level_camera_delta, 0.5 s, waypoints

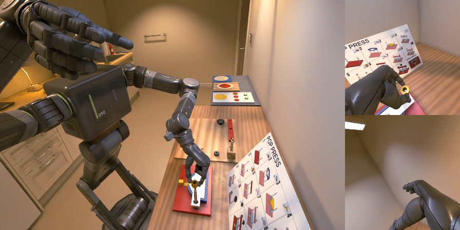R -84 31 261, 91 39 -11, -4 -18 -98, 96, tips 15 -12 123, 21 106 124, 4 106 125, -13 107 122, -28 104 102. L 31 552 450, -20 91 -38, -89 0 46, 11, tips 15 -27 124, 15 -61 126, 7 -45 63, -10 -42 56, -22 -41 51. Base. Camera 716, -5 50 86, 100 10 0

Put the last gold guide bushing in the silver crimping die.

R500500500500500500500 L500524498500500500489t502481495i503516494m500500500r500500500l500500500 B500500500
